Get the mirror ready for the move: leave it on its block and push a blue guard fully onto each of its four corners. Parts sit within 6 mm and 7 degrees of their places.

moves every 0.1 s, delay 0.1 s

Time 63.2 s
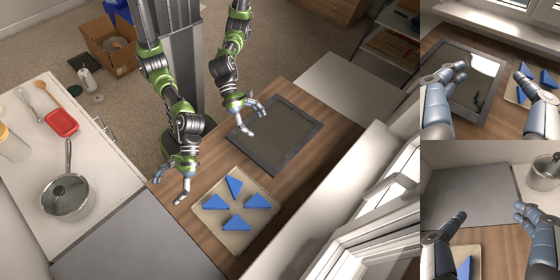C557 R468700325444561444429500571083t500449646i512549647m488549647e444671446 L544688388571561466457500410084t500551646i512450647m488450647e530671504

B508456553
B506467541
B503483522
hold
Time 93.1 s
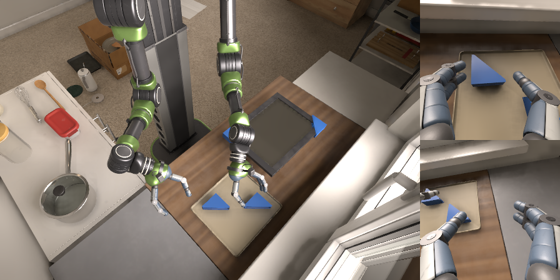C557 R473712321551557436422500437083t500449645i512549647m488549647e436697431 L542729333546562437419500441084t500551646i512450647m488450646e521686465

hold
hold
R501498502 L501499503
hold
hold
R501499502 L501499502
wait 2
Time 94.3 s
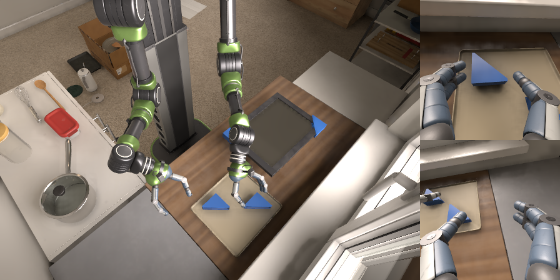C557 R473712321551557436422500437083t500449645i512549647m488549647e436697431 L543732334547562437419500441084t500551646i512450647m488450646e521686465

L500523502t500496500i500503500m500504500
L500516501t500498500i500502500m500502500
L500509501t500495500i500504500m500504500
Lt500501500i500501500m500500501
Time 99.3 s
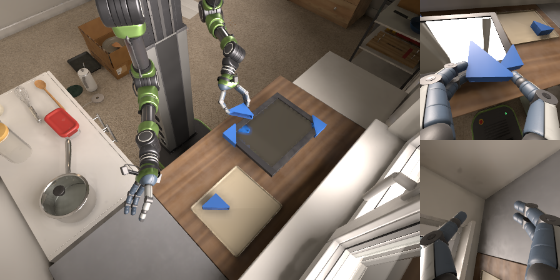C557 R445692306475532409444572541083t500449645i512549647m488549647e434696449 L530715428535561429410501457071t500544645i512455647m488456647e500682557

R483494490503520483500
R483495491503520483500
R483494490503520483500
R484495490504520483500
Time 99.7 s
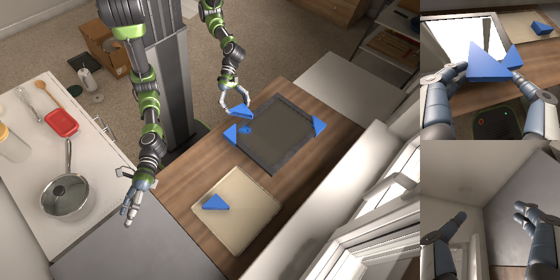C557 R440690303463541416468579553083t500449645i512549647m488549647e434697442 L531715428535561429410501457071t500544645i512455647m488456647e500682557

R483495490504520483500
R484496490504520483500
R484496490504520483500
R484496490505520483500
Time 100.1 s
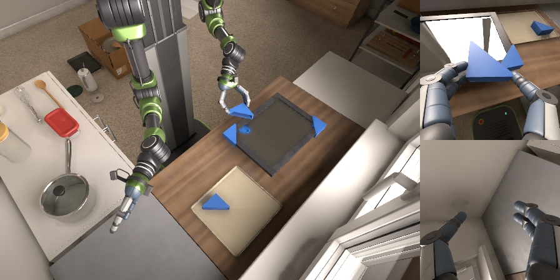C557 R434689299455551427494580560083t500449645i512549647m488549647e436697432 L531715428535561429410501457071t500544645i512455647m488456647e500682557

R483497490506520482500
R483497490506520483500
R483497490507520483500
R483498490507520483500
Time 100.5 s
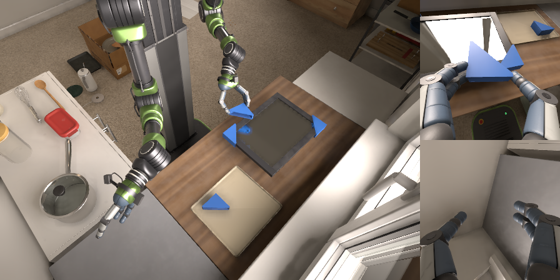C557 R429689296451564441521575563083t500449645i512549647m488549647e440696421 L531715428535561429410501457071t500544645i512455647m488456647e500682557

R483498490508520483500
R483499491509520484500
R483499491509519484500
R484500491510519484500
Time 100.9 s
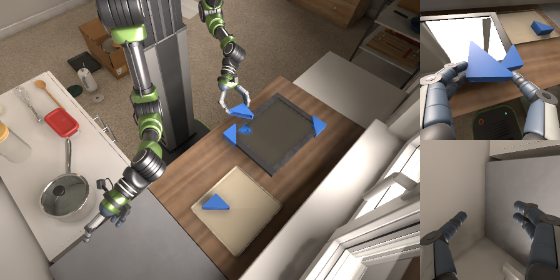C557 R424689293453577457547563562083t500449645i512550647m488549647e442694407 L531715428535561429410501457071t500544645i512455647m488456647e500682557

R483501490511519485500
R484502490513518486500
R484503491514518486500
R485504491516517487500
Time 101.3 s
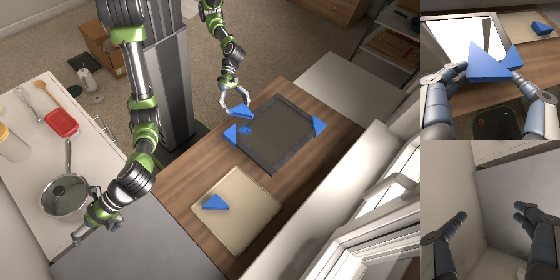C557 R419690290459588476568547557083t500449645i512550647m488549647e443688392 L531715428535561429410501457071t500544645i512455647m488456647e500682557

R485505492517517488500
R487506493519516489500
R488506494520515490500
R490507494521513491500
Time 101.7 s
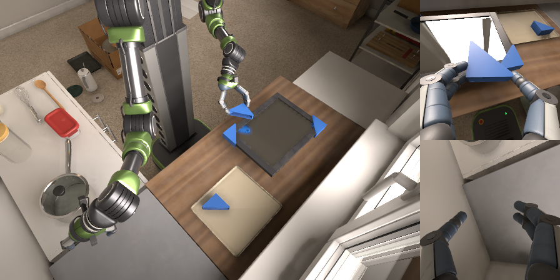C557 R415693288469595500582527550083t500449645i512550647m488549647e441680378 L530715428535561429410501457071t500544645i512455647m488456647e500682557

R492507495522512492500
R494507496521510494500
R496506497521508496500
R497504498519505497500
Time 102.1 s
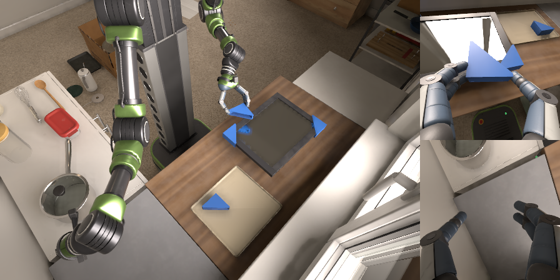C557 R413695286478594525589510544083t500449645i512549647m488549647e439669365 L530715428535561429410501457071t500544645i512455647m488456647e500682557

R498502499517504498500
hold
R500500501506501499500
R500499502
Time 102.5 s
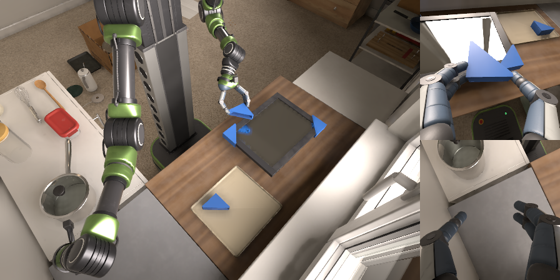C557 R412697286481589542591501541083t500449645i512549647m488549647e438659356 L530715428535561429410501457071t500544645i512455647m488456647e500682557

hold
R500499502500500500500
hold
hold
hold
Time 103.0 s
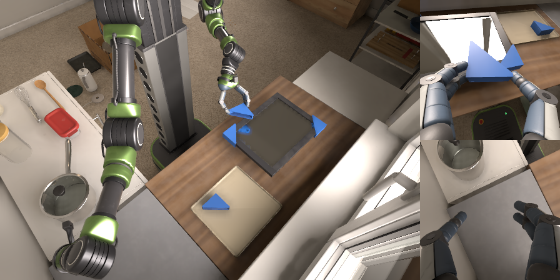C557 R412697286481588543591500541083t500449645i512549647m488549647e438658355 L530715428535561429410501457071t500544645i512455647m488456647e500682557

hold
L500500501
L500501501
hold
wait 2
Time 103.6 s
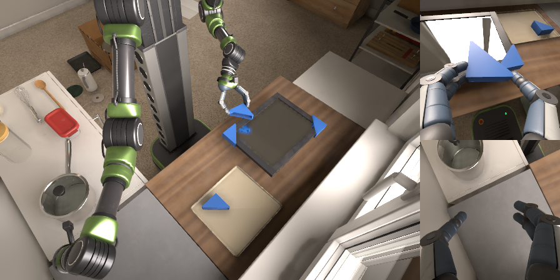C557 R412697286481588543591500541083t500449645i512549647m488549647e438658355 L530715428535561429410501457071t500544645i512455647m488456647e500682557

hold
B500503502
B501513508
B503528517
B504542525
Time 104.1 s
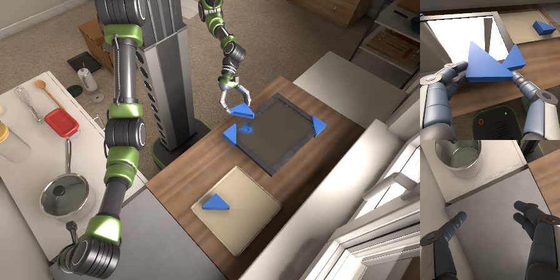C557 R417698287481588543591499542083t500449645i512549647m488549647e440658356 L533715430536561430411501455071t500544645i512455647m488456647e501682559

L506500506 B505553532
B505560536
B505563538
B505562537
